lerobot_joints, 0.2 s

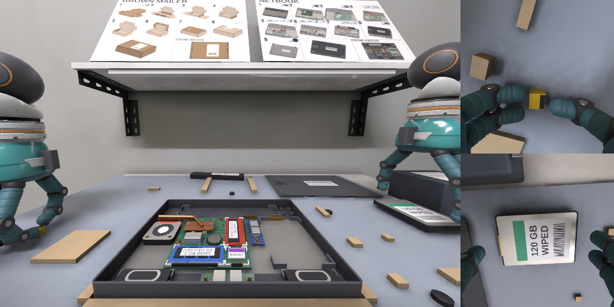R joints 105 93 -85 109 99 -76 -142, 472 -362 854, 0 0 -100, -100 0 0, 114, tips 0 -66 145, 12 65 147, -12 65 147. L joints 93 94 -78 123 -89 73 68, 420 318 815, 0 -1 -100, 96 28 0, 22, tips 0 20 129, 12 -19 131, -12 -19 131. Torso joints 391. Base. Head 0 8. Camera 189 0 976, 99 0 -14, 0 -100 0
{"right_j1.pos": 104.9, "right_j2.pos": 93.4, "right_j3.pos": -85.5, "right_j4.pos": 109.0, "right_j5.pos": 98.6, "right_j6.pos": -76.3, "right_j7.pos": -141.6, "right_grip.pos": 90, "right_thumb_x.pos": 0.0, "right_thumb_y.pos": -66.3, "right_thumb_z.pos": 145.3, "right_index_x.pos": 11.5, "right_index_y.pos": 64.6, "right_index_z.pos": 146.6, "right_middle_x.pos": -11.5, "right_middle_y.pos": 64.9, "right_middle_z.pos": 146.6, "left_j1.pos": 93.5, "left_j2.pos": 93.7, "left_j3.pos": -78.0, "left_j4.pos": 123.1, "left_j5.pos": -89.0, "left_j6.pos": 72.6, "left_j7.pos": 68.4, "left_grip.pos": 18, "left_thumb_x.pos": 0.0, "left_thumb_y.pos": 20.1, "left_thumb_z.pos": 129.4, "left_index_x.pos": 11.5, "left_index_y.pos": -19.3, "left_index_z.pos": 130.6, "left_middle_x.pos": -11.5, "left_middle_y.pos": -19.4, "left_middle_z.pos": 130.7, "t1.pos": 391.1, "forward.pos": 0.0, "left.pos": 0.0, "turn_left.pos": 0.0, "pan.pos": -0.1, "tilt.pos": 7.9}

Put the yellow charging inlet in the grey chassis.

{"right_j1.pos": 104.9, "right_j2.pos": 93.4, "right_j3.pos": -85.5, "right_j4.pos": 109.0, "right_j5.pos": 98.6, "right_j6.pos": -76.3, "right_j7.pos": -141.6, "right_grip.pos": 90, "right_thumb_x.pos": 0.0, "right_thumb_y.pos": -66.2, "right_thumb_z.pos": 145.3, "right_index_x.pos": 11.5, "right_index_y.pos": 64.7, "right_index_z.pos": 146.6, "right_middle_x.pos": -11.5, "right_middle_y.pos": 65.0, "right_middle_z.pos": 146.7, "left_j1.pos": 93.5, "left_j2.pos": 93.7, "left_j3.pos": -78.0, "left_j4.pos": 123.2, "left_j5.pos": -89.0, "left_j6.pos": 72.6, "left_j7.pos": 68.4, "left_grip.pos": 10, "left_thumb_x.pos": 0.0, "left_thumb_y.pos": 14.1, "left_thumb_z.pos": 129.4, "left_index_x.pos": 11.5, "left_index_y.pos": -14.3, "left_index_z.pos": 130.6, "left_middle_x.pos": -11.5, "left_middle_y.pos": -14.4, "left_middle_z.pos": 130.7, "t1.pos": 391.1, "forward.pos": 0.0, "left.pos": 0.0, "turn_left.pos": 0.0, "pan.pos": -0.1, "tilt.pos": 8.0}
